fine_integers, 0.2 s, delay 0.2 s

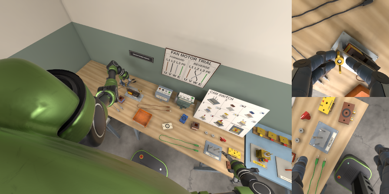R 339 -400 197, 22 -14 -97, -80 -59 -10, 126, tips 0 -75 146, 12 74 147, -12 74 147. L 583 537 148, 0 0 -100, 55 -84 0, 18, tips 0 19 145, 12 -16 147, -12 -16 147. Camera 93 36 983, 46 26 -85, 50 -87 0
33880,-40033,19668,27502,-14113,4096,12610,0,-7485,14559,1152,7366,14673,-1151,7366,14673,58250,53744,14758,30102,8965,-50,1839,0,1903,14519,1151,-1646,14655,-1152,-1646,14655

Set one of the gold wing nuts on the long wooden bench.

33886,-40036,19667,27497,-14106,4095,12610,0,-7483,14560,1151,7360,14675,-1152,7361,14675,58252,53727,14777,30102,8964,-51,543,0,1269,14519,1151,-870,14659,-1152,-876,14661
